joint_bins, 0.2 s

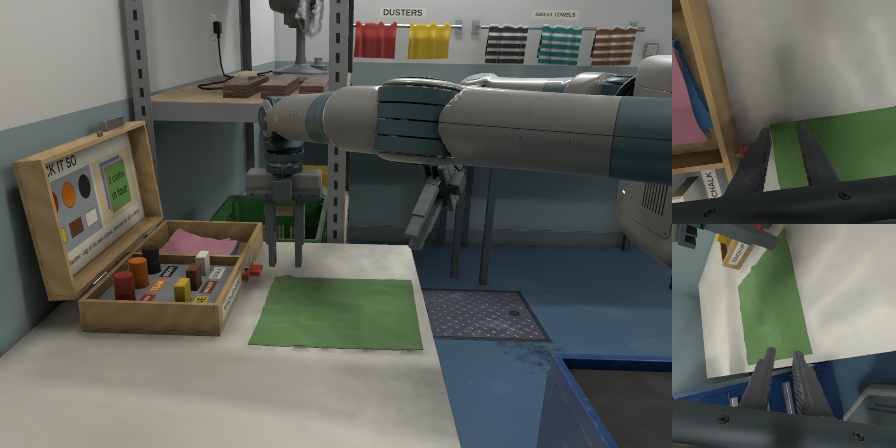R joints 87 64 -103 143 -130 33 -57, 474 -109 78, 36 70 -61, -29 -54 -79, 24. L joints 93 -2 -100 56 98 -84 -30, 709 -71 40, 0 0 -100, -100 -4 0, 36. Torso joints 599. Base. Camera 547 898 426, 7 -95 -31, -100 -8 1

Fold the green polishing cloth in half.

128 128 128 128 128 128 128 48 128 128 128 128 128 128 128 71 128 128 128 128
